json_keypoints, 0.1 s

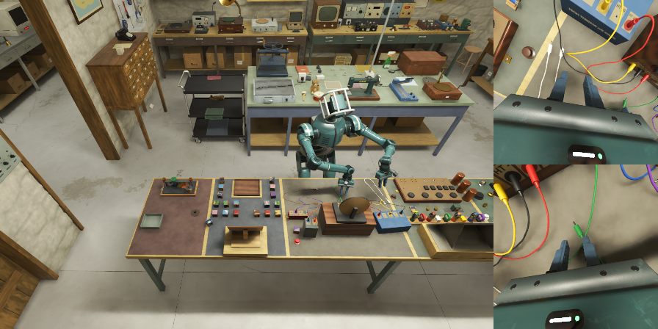R 472 -21 866, 32 -15 -94, -42 -91 0, 26. L 555 225 983, 31 3 -95, 11 -99 0, 31. Base. Camera 1552 -1057 2500, -69 16 -71, 25 97 -2
{"right": {"points": [434.2, -3.1, 978.4, 482.2, 0.5, 866.0, 462.5, -41.6, 865.8]}, "left": {"points": [518.3, 221.0, 1097.1, 558.1, 199.4, 983.1, 552.7, 250.2, 983.0]}, "base": [0.0, 0.0, 0.000]}

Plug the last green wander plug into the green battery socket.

{"right": {"points": [436.3, -14.6, 967.4, 484.1, -7.0, 855.5, 471.5, -47.6, 855.5]}, "left": {"points": [518.2, 220.9, 1097.1, 558.1, 199.3, 983.1, 552.6, 250.1, 983.0]}, "base": [0.1, 0.0, 0.000]}
